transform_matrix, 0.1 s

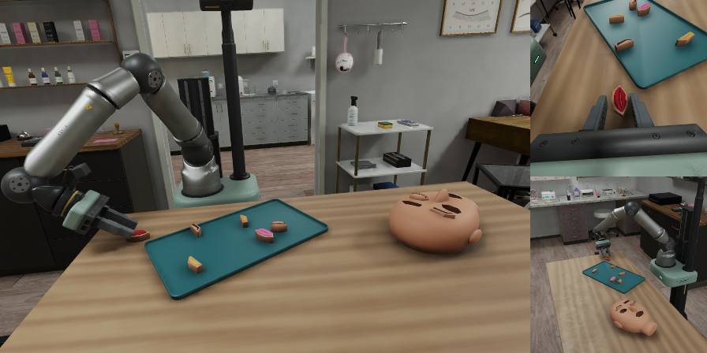R 477 -124 33, -7 80 -60, 100 9 0, 34. Camera 1112 142 363, -94 9 -34, 12 99 -5
matrix: -0.051 0.996 -0.069 0.477 0.597 0.086 0.798 -0.124 0.801 -0.001 -0.599 0.033; gripper: 0.034

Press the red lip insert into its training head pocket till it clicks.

matrix: -0.050 0.996 -0.068 0.477 0.598 0.084 0.797 -0.124 0.800 0.000 -0.600 0.026
